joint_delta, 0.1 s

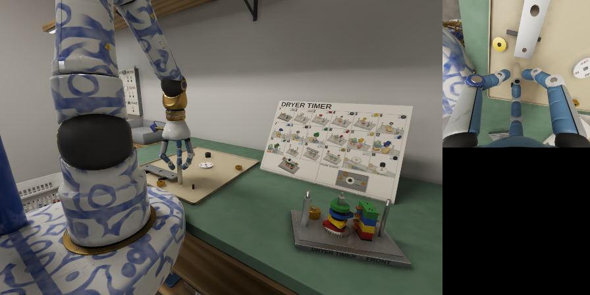R joints -62 8 -44 137 10 37 30, 335 105 75, 0 1 -100, 95 -32 0, 25, tips 0 -20 146, 18 10 146, -17 10 146. Torso joints 523. Base. Camera -96 -367 320, 79 55 -29, 57 -82 0

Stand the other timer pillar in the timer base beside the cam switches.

R500500500500500500500492t500504500i497498500m503498500 B500500500
